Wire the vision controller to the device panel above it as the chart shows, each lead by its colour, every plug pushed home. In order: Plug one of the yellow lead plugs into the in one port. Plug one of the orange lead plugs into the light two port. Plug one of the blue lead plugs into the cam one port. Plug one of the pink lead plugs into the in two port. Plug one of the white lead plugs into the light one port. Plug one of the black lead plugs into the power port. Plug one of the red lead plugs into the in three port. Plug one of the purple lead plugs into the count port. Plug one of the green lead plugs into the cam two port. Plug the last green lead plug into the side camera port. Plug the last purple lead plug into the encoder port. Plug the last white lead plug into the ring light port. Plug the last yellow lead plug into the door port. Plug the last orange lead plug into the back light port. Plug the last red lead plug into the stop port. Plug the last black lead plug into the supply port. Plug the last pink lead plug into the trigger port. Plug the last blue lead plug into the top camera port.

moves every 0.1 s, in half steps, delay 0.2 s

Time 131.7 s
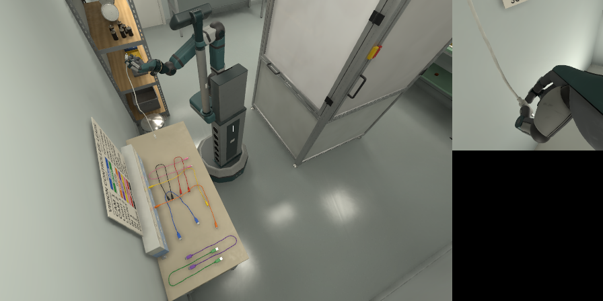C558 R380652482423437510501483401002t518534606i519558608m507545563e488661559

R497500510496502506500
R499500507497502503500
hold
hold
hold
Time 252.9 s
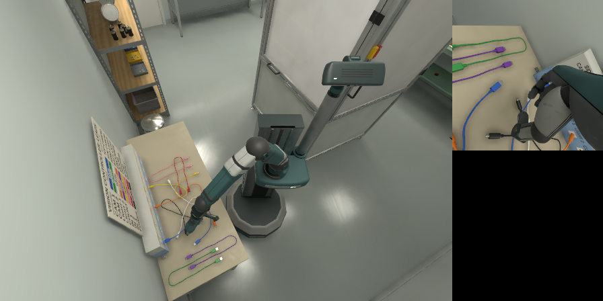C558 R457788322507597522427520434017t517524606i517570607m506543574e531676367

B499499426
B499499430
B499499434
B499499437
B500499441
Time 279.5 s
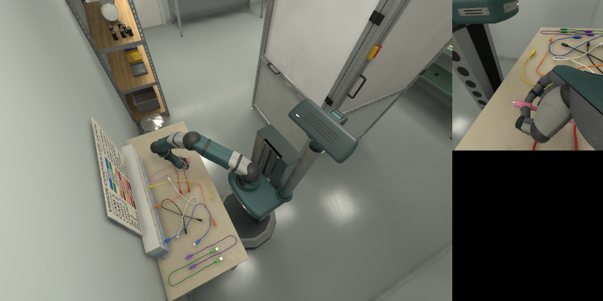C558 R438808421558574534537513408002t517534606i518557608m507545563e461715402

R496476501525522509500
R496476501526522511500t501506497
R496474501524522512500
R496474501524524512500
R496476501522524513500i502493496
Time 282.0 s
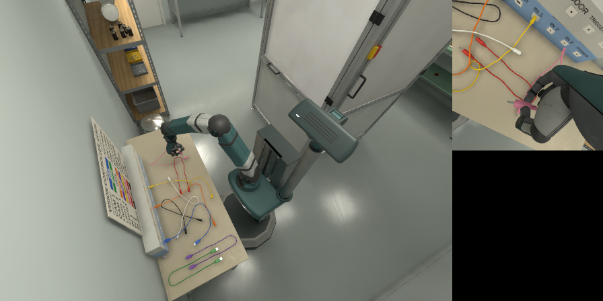C558 R433774423554583516419556483002t517534606i520556608m507545563e497671390

R496470501506530519500
R496468501504530520500
R497468503504530520500
R498466505502530521500
R497466503502530521500
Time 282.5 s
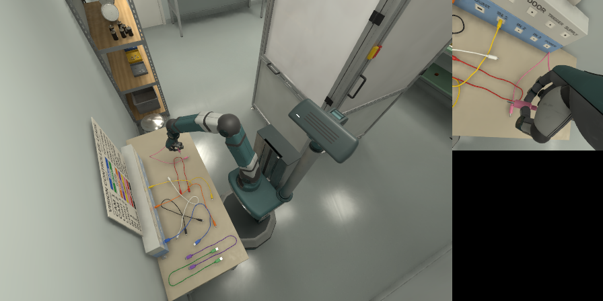C558 R431767423541591506409540510002t517534606i520556608m507545563e507666386

R499468503500530522500
R499466503500530522500
R497466503498528522500
R497468503498528522500
R499468503498528522500
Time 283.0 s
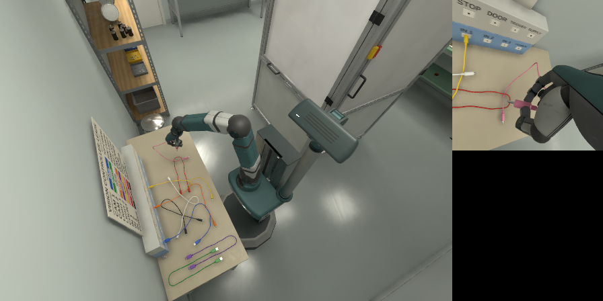C558 R430758423522598497409521535002t517534606i520556608m507545563e517663381

R499468503496528523500
R499468503497526525500
R500468504497526525500
R500468504494526524500t502508496
R499468503494524524500t502505498i500495497
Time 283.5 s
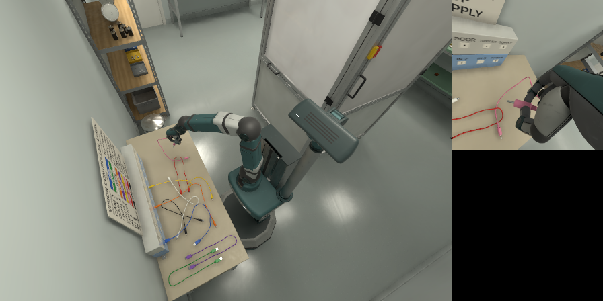C558 R428749424498600491418503557002t517534606i520556608m507545563e527661377

R499468503493524526500
R501468502493524526500
R501470502493522526500
R499470503491520527500
R498470501491520527500
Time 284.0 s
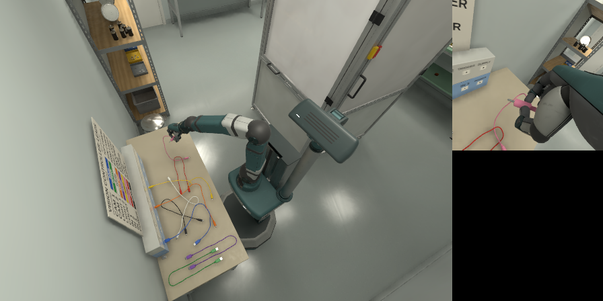C558 R427740424472595488433490574002t518534606i519556608m507545563e535661372

R498468501490520528500i501494497
R497466503490520528500t501506497
R495464504490518528500
R493462505490516530500
R493462505488516530500i501493496
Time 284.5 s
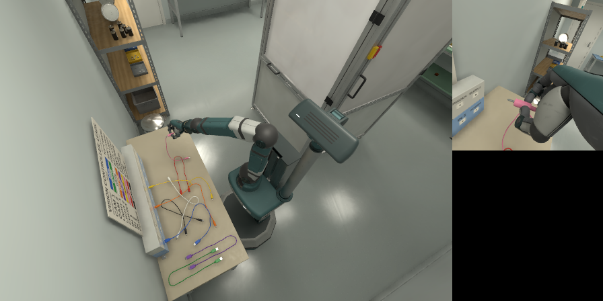C558 R425731425446583486452483586002t519534606i519556608m507545563e541661369

R493460505488514529500t501507497
R491458504488514529500
R489456504488512529500
R489456504487512531500
R490456506487510531500
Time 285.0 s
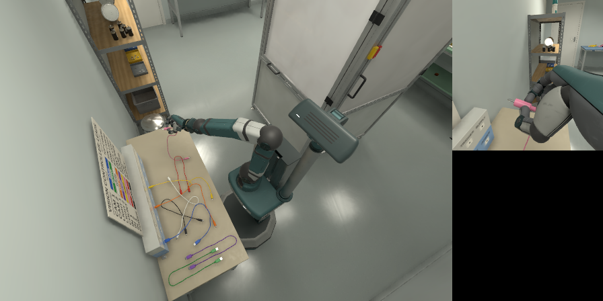C558 R422719426424564486468482593002t519534606i519556608m507545563e544661367

R489456504487510531500t500508496i501492495
R489456504487508531500
R487458505486506529500t501509496i502491495
R487458505484506530500
R487456505485504532500t501507497i501493496
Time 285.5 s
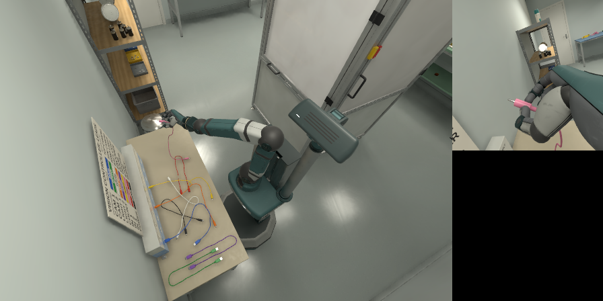C558 R418706427409538486480488597002t518534606i518556608m507545563e545662367

R489460504488504529500t501505498i501495497
R494476502493502516500
R498492501498500505500
R500500500
hold
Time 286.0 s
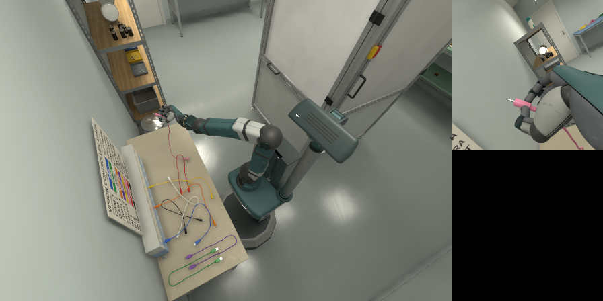C558 R416698428403519486485494599002t518534606i519556608m507545563e544661367

Rt500506498i500494497
hold
R498486501496500506500i501494497
R493464503490502519500t501506497
R491444504487500527500i501493496
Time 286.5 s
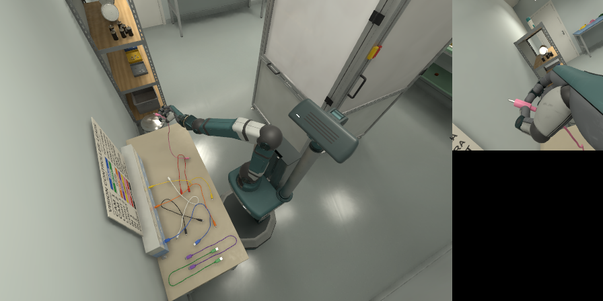C558 R416697428402517486485495599002t518534607i518556608m507545563e544661367

R490432502485500527500t501507497
R490422502485498527500
R492416501485498527500t501508496i502492495
R492414501487498527500t501509496i502491495
R494412500488496524500t501510495i502490494
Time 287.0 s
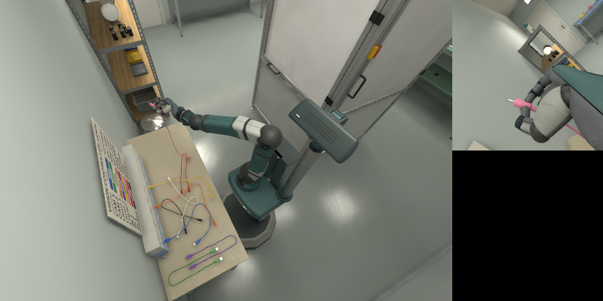C558 R413677428402491485484504599002t518534606i518556608m507545563e544661368

R494416500489496522500t501511495i502489494
R496428500491496521500
R496444501491496516500
R496454501493498514500t501509495i499490494
R498468501495498509500t501506497i497493496
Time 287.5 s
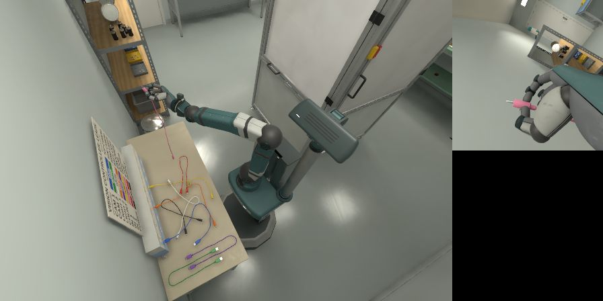C558 R412656428406471484480511597002t518534607i523556609m507545563e544661368

Rt501505497i498494496
R500498500501500502500
hold
R500500500i500495497
hold
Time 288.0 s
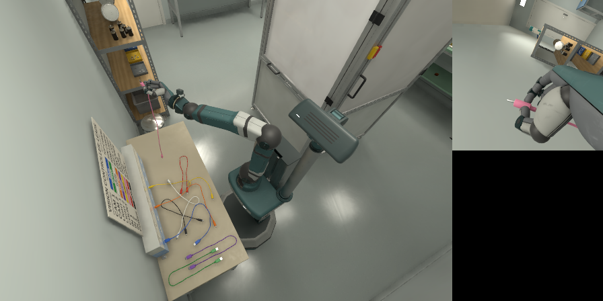C558 R411652428407466483478512597002t518534607i519556609m507545563e543661368

hold
hold
hold
hold
hold
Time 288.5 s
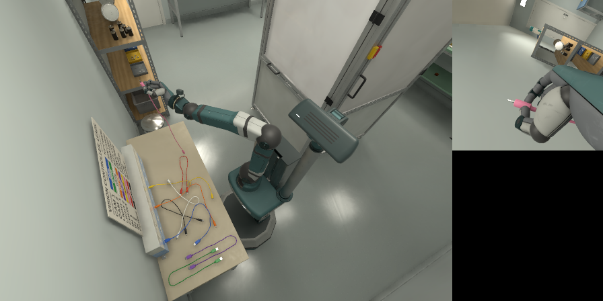C558 R411652428407466483478512597002t518534606i518556609m507545563e543661368

hold
hold
hold
hold
hold
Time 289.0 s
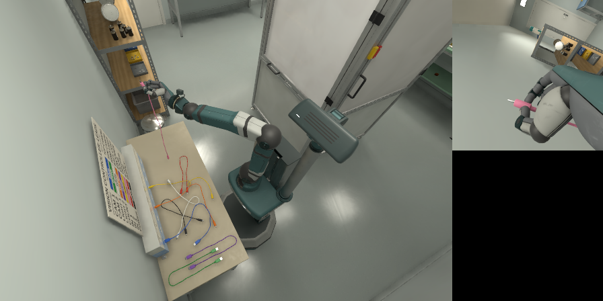C558 R411652428407466483478512597002t518534606i518556609m507545563e543661368

hold
hold
hold
hold
hold
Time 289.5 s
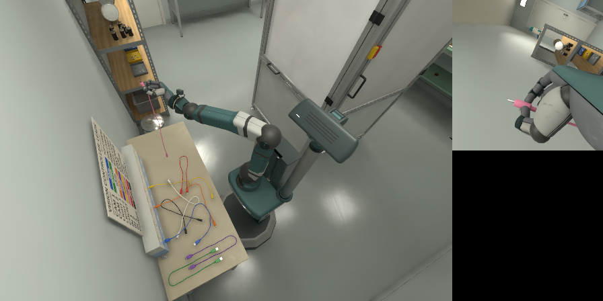C558 R411652428407466483478512597002t518534606i518556609m507545563e543661368

hold
hold
hold
hold
hold
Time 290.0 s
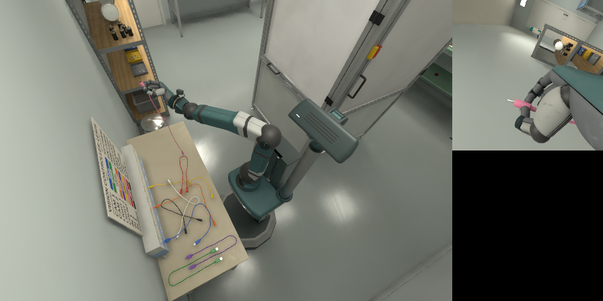C558 R411652428407466483478512597002t518534606i518556609m507545563e543661368

hold
hold
hold
hold
hold
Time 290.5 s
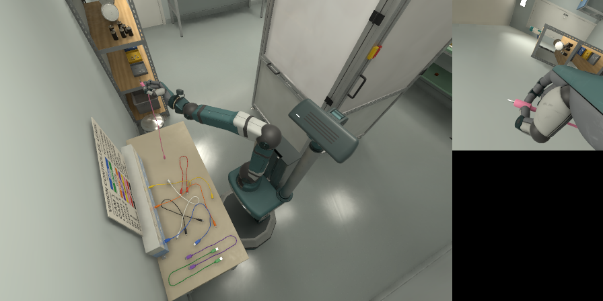C558 R411652428407466483478512597002t518534606i518556609m507545563e543661368

hold
hold
hold
hold
hold
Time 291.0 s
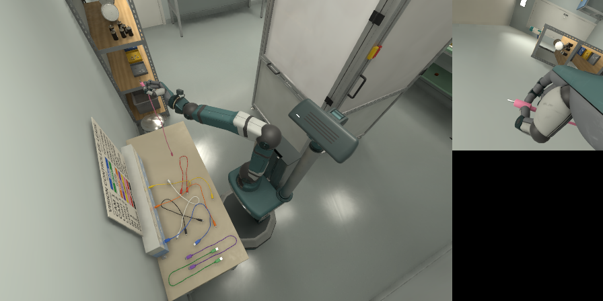C558 R411652428407466483478512597002t518534606i518556609m507545563e543661368

hold
hold
hold
hold
hold
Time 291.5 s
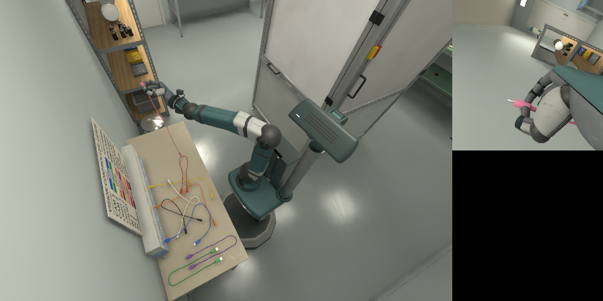C558 R411652428407466483478512597002t518534606i518556609m507545563e543661368

hold
hold
hold
hold
hold
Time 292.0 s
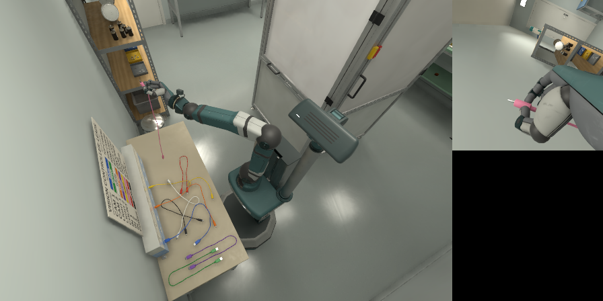C558 R411652428407466483478512597002t518534606i518556609m507545563e543661368

hold
hold
hold
hold
hold
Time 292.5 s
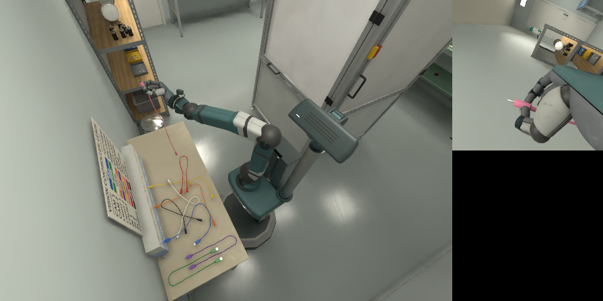C558 R411652428407466483478512597002t518534606i518556609m507545563e543661368

Rt499505498i501494497
hold
hold
hold
R498500512500502500500
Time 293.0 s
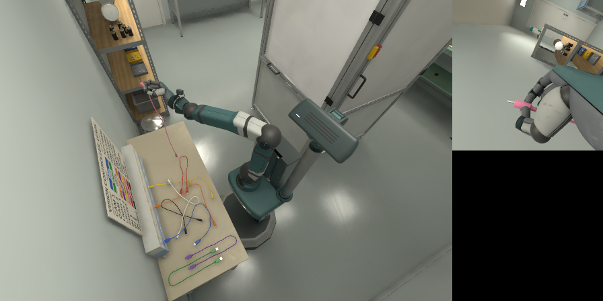C558 R411652428407466483478512597002t517534607i518556609m507545563e543661368

R497502525500504500500
R494504539500506500500
R494506550500508500500
R494506561500510500500
R494506571500512500500
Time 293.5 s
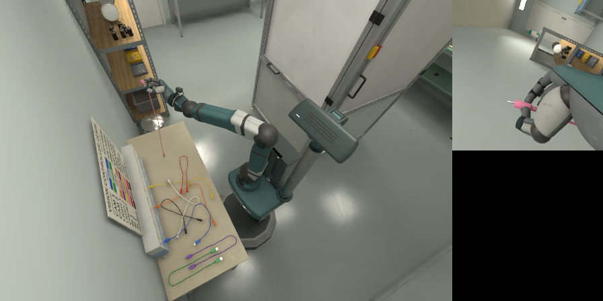C558 R410652436407466487483511598002t517534607i518556609m507545563e539661370

R494506578500512500500
R496506581500512500500
R498506582500512500500t501507497i501493496
R500506582500512500500i502492495
R503506583500512500500t502509496i502491495
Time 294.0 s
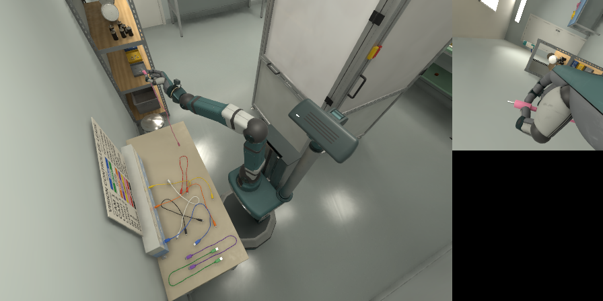C558 R408654456406467498493511599002t517534607i518556609m507545563e529661377

R507508583500512500500
R508510581500512500500t502510495i502490494
R508512574500512500500t502511494i502489493
R509518565498510501500t501509495i500491494
R509526555498508501500t500509496i497492495
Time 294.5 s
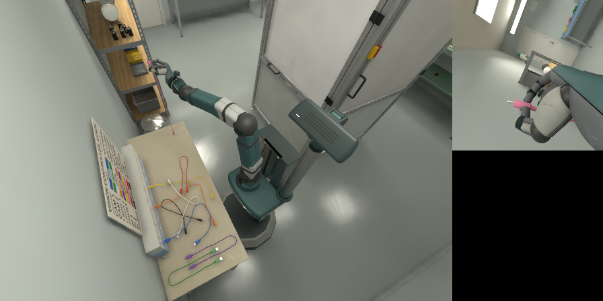C558 R409656477406467507504511599002t518534607i523556609m507545563e520663385

R507532540500506500500t501505497i497494496
R505540528500504500500i501494497
R503542518
R501542508t501505498
R501536502
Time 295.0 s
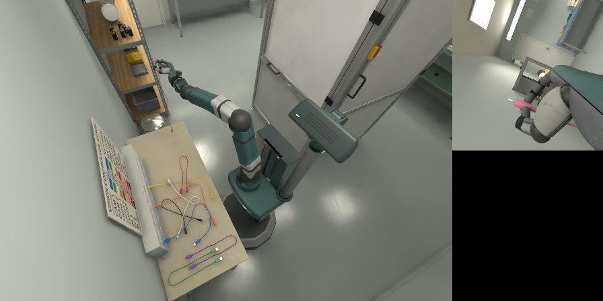C558 R410666487406467512509512599002t518534606i519556609m507545563e516665391

R502530499
R500520500
R500514500500500500500
R500508500
hold
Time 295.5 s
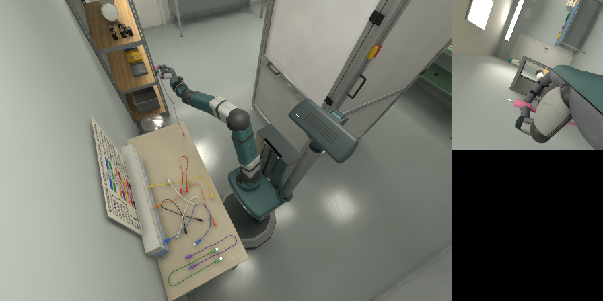C558 R410673487406467512509512599002t518534607i519556609m507545563e515665392

R500500500
R500502500
hold
R500502500
hold
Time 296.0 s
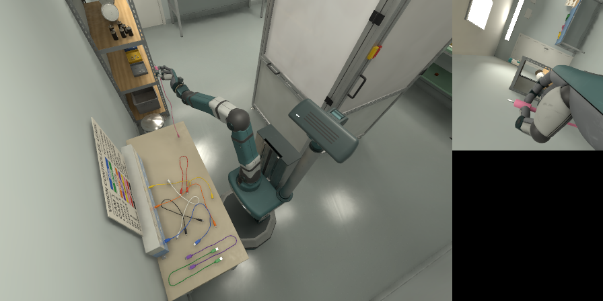C558 R410674487407467512509512599002t518534607i519556609m507545563e515665392

R499502498
R499502498
R500502500
R500502500
R500502500t501506497
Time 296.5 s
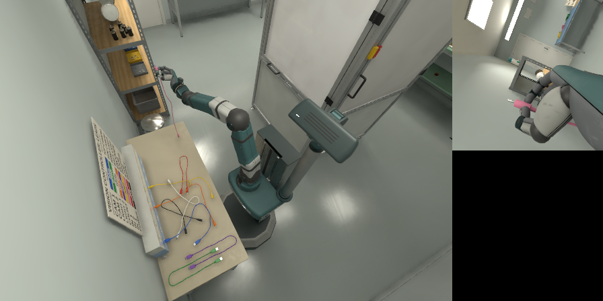C558 R410674487407467512509512599002t518534607i519556609m507545563e515665392

R500502500i501494496
R500502500
R501504497
R504508494
R509514486
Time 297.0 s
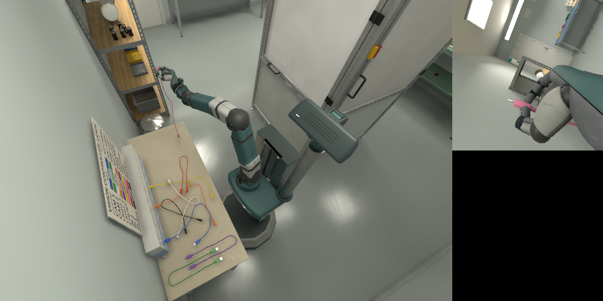C558 R410675487406467512509512599002t518534606i519556608m507545563e514665392

R515520477499500498500
R521530466499498498500
R527538455501498497500
R534546445500498496500
R538554438499498496500t501507497
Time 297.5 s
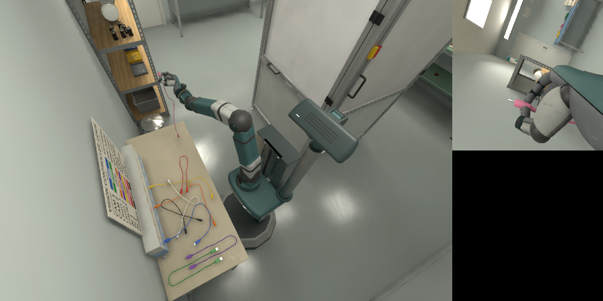C558 R415682480406468511508512599002t518534606i519556608m507545563e518664388

R538556433498496494500t501508497i501493496
R534556435497496493500t501509496i501492495
R531554438496496489500t501510495i502491494
R525552445492496486500t501511495i502490494
R519548451489496483500
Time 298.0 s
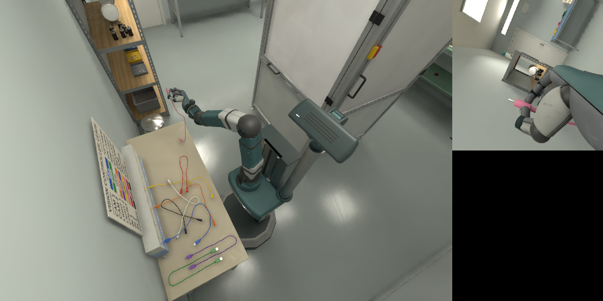C558 R425697463404474510506514599002t518534607i519556608m507545563e527661379

R513544458485496478500
R507538463483496474500
R502536467483494472500
R502536471482494471500
R500534472482494471500
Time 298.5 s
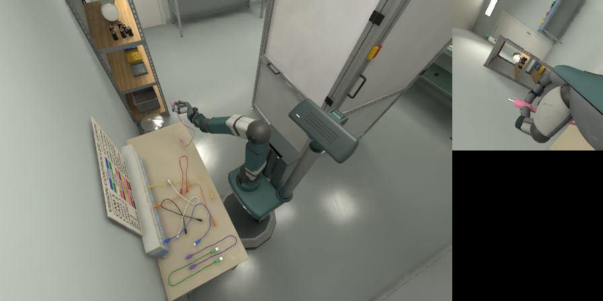C558 R429709453400495508506526596002t518534607i518556608m507545563e535661372

R500534472481494469500
R500534472481494469500
R500538472482494471500
R496542469484492472500
R493548466486490471500
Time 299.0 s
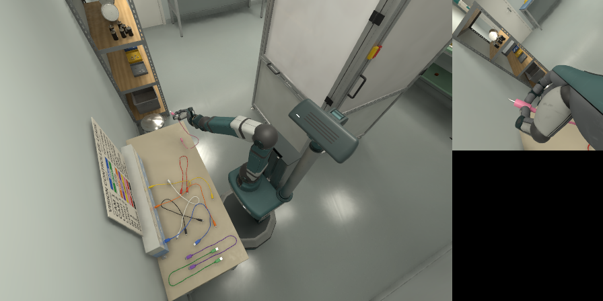C558 R429720445403523501510540591002t518534607i518556609m507545563e540661368

R490554463488488470500
R486562458491484471500
R482568455494482474500
R481574452494480474500t501510495
R477578449497478475500t501509495i502491495
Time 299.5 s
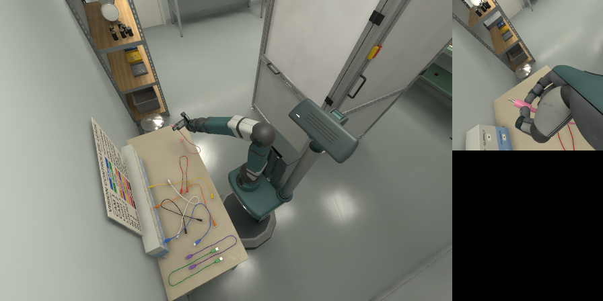C558 R427736435413546486510545589002t518534607i518556609m507545563e536661371

R475580448497476477500t501508496i502492496
R474580450497476477500t501509496i502491495
R470580452501476480500t501510495i501490494
R466580453502474484500t501511494i501489493
R460580458506474489500
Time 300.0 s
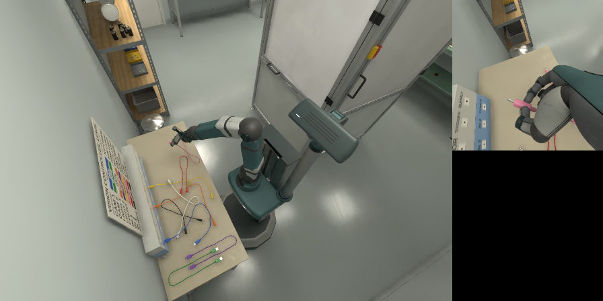C558 R421759421429563469501546589002t518534607i519556609m507545563e523662378

R460574464508476493500
R473548476505486496500
hold
Rt501509495i502491494
Rt501506497i501494496
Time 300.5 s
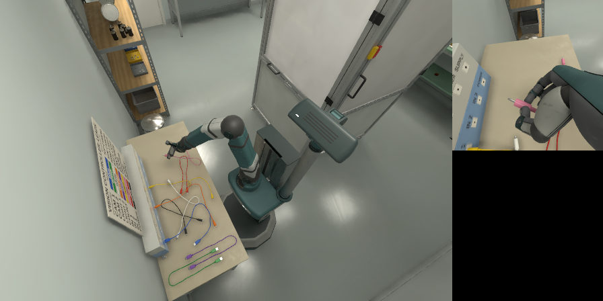C558 R414774413439569461490542590002t518534607i518556609m507545563e509665383

R498500501500500500500t501505498
R495506498500498500500
R478532487504490500500
R459562478511480500500
R448580471513474501500
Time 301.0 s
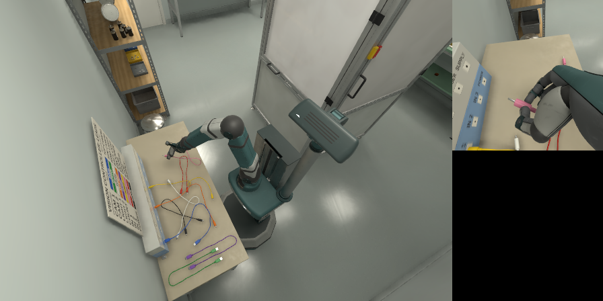C558 R412776412440569460487541590002t518534607i518556609m507545563e506666384

R446580472513476501500t501507497i502493496
R448576471512478502500t501508496i502492495
R450570472510480503500t501509496i502491495
R454562475507484501500t501510495i501490494
R457554478504488500500t501511494i501489493
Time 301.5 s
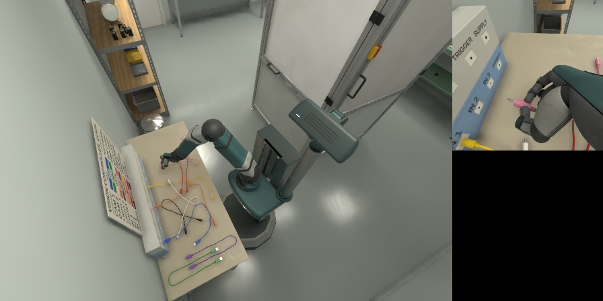C558 R398797405449574456467531589002t518534607i520556609m507545563e484678388

R460546480503492501500
R465538482500494500500
R471528486
R478518489497500499500t501509495i502491494
R484512493t501506497i502493496
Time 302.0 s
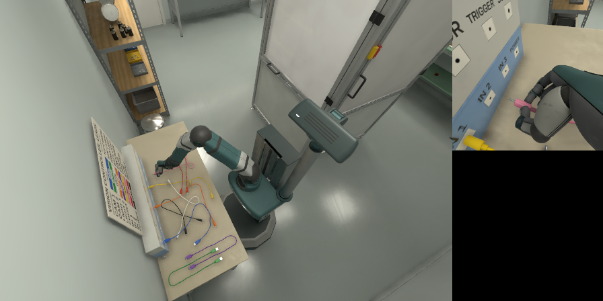C558 R388809399453575453460529587002t518534606i518556609m507545563e473689388

R487510494t501505498i501494497
R492506497498500501500
hold
hold
R493498499501496491500t500506497i501493496
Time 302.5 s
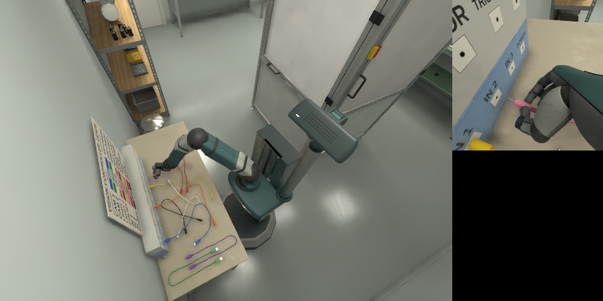C558 R385811398453574453461531587002t518534607i518556609m507545563e471691388

R485498495501490480500t501509495i502491494
R483498494501488476500t501510495i502490494
R485496495501488476500
R490496497500492485500
hold
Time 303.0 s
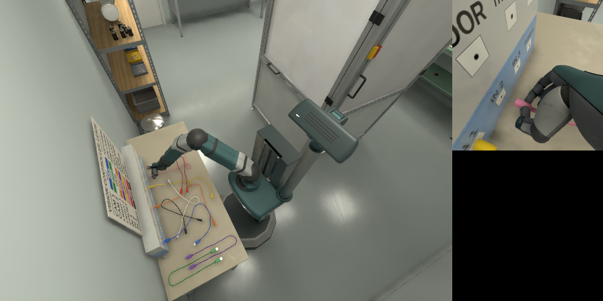C558 R383811397469581450460536584002t518534606i518556609m507545563e469692387

hold
hold
R497500499500500494500
R495500498497500488500
R491500495498500490500
R491500495
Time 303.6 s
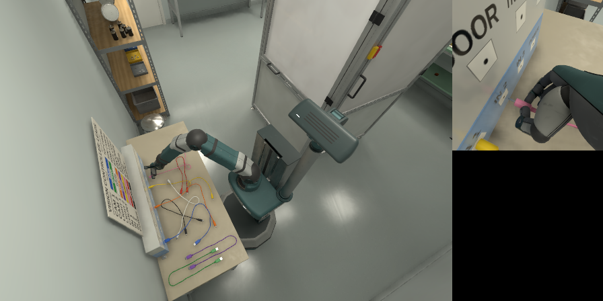C558 R382811397474582449461539583002t518534606i518556609m507545563e469693387

R491500495500498500500
R492500497500498500500
R495500498
hold
Rt501511495i502488493
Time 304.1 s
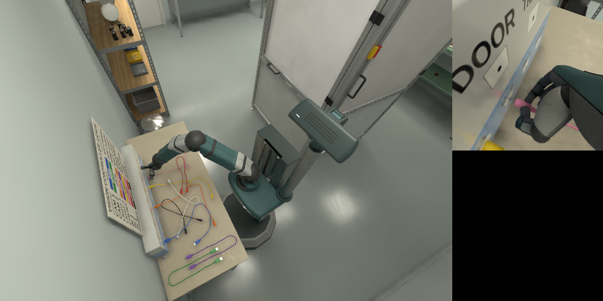C558 R380811396477583449461541583002t518534606i518556609m507545563e468695387

Rt502513493i503487491
Rt501515492i501484489
R499498496t502517490i499482487
hold
Rt503513493i502486491m500500499
